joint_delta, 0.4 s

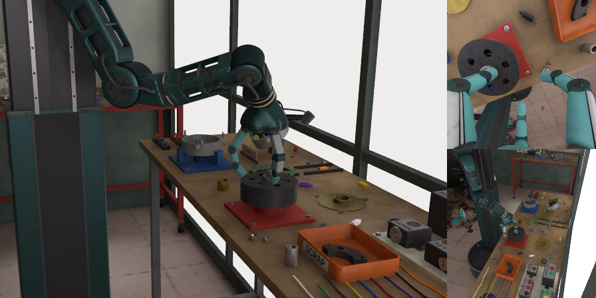R joints -48 23 87 38 -95 114, 324 376 125, 1 0 -100, 54 -84 0, 80, tips 0 -55 153, 39 23 151, -38 22 151. Torso joints 811. Base. Camera 1342 -159 480, -89 38 -26, 39 92 2

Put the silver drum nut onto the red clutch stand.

R539493512495510520466t500517492i484490486m516491486 B500500500
